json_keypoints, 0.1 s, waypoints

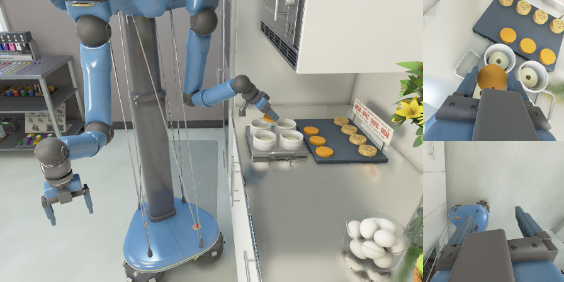R 474 -426 45, 0 0 -100, 0 -100 0, 94. L 313 439 115, 10 68 -73, 99 -14 0, 66. Base. Camera 1266 -356 680, -77 40 -50, 46 89 -1
{"right": {"points": [474.0, -426.2, 164.7, 474.1, -369.3, 44.7, 474.1, -483.3, 44.7]}, "left": {"points": [301.0, 357.2, 202.3, 355.0, 433.1, 115.3, 270.0, 444.8, 115.1]}, "base": [0.0, 0.0, 0.000]}

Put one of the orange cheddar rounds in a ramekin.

{"right": {"points": [473.6, -426.1, 164.3, 473.9, -369.0, 44.3, 473.9, -483.0, 44.3]}, "left": {"points": [291.9, 330.3, 186.6, 336.7, 410.5, 98.7, 252.8, 413.2, 98.5]}}
